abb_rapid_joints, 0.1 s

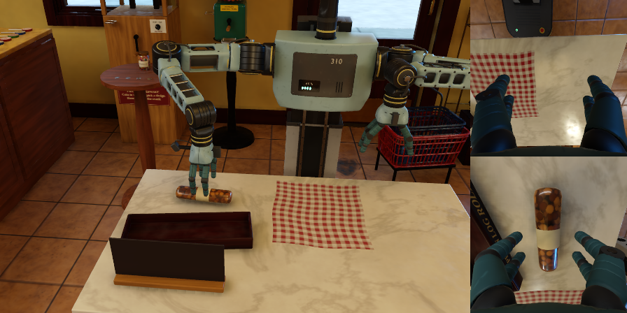R joints 110 76 -122 115 -91 77 41, 411 -336 914, 0 0 -100, -100 4 0, 77, tips 19 -47 131, 19 47 131, -19 48 131, -19 -47 131. L joints 96 65 -85 140 100 -95 -14, 314 184 1019, 0 0 -100, 0 100 0, 112, tips 19 66 131, 19 -66 131, -19 -66 131, -19 66 131. Torso joints 703. Base. Camera 1441 -95 1606, -86 -12 -50, -14 99 0
T_ROB_R: MoveAbsJ [109.7,75.9,-121.9,115.3,-91.2,76.6,40.7], vmax, fine, tool0;
T_ROB_R: g_MoveTo 77.2;
T_ROB_R: Set_thumb [18.6,-46.7,131.2];
T_ROB_R: Set_index [18.6,46.7,130.8];
T_ROB_R: Set_middle [-18.6,47.5,131.4];
T_ROB_R: Set_ring [-18.6,-47.3,131.2];
T_ROB_L: MoveAbsJ [96.1,64.6,-84.5,140.2,100.0,-95.0,-13.6], vmax, fine, tool0;
T_ROB_L: g_MoveTo 111.7;
T_ROB_L: Set_thumb [18.6,66.1,131.1];
T_ROB_L: Set_index [18.6,-66.1,131.0];
T_ROB_L: Set_middle [-18.6,-66.1,131.0];
T_ROB_L: Set_ring [-18.6,66.1,131.0];
Set_torso [702.6];
Set_base [0.0,0.0,0.0];

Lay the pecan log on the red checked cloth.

T_ROB_R: MoveAbsJ [105.6,73.8,-123.3,113.1,-93.5,71.5,41.1], vmax, fine, tool0;
T_ROB_R: g_MoveTo 68.1;
T_ROB_R: Set_thumb [18.6,-41.7,131.2];
T_ROB_R: Set_index [18.6,40.7,130.8];
T_ROB_R: Set_middle [-18.6,43.5,131.4];
T_ROB_R: Set_ring [-18.6,-42.3,131.2];
Set_base [-0.1,-0.2,0.0];
